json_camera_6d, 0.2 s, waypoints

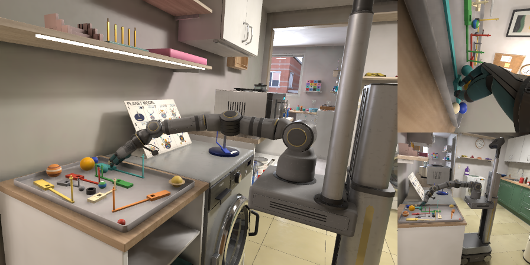R -343 128 983, -64 63 44, -47 14 -87, 5, tips 13 27 105, 13 52 106, 6 36 62. Base. Camera 348, 5 -98 -18
{"arm": {"position": [-0.343, 0.128, 0.983], "rotation": [0.608, 0.767, -0.206, -0.470, 0.139, -0.872], "gripper": 0.005, "thumb": [0.013, 0.027, 0.105], "index": [0.013, 0.052, 0.106], "middle": [0.006, 0.036, 0.062]}, "base": [0.000, 0.000, 0.000]}

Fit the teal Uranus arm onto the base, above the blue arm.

{"arm": {"position": [-0.335, 0.131, 0.984], "rotation": [0.609, 0.766, -0.205, -0.471, 0.140, -0.871], "gripper": 0.005, "thumb": [0.013, 0.027, 0.105], "index": [0.013, 0.052, 0.106], "middle": [0.006, 0.036, 0.062]}, "base": [0.000, 0.000, 0.000]}
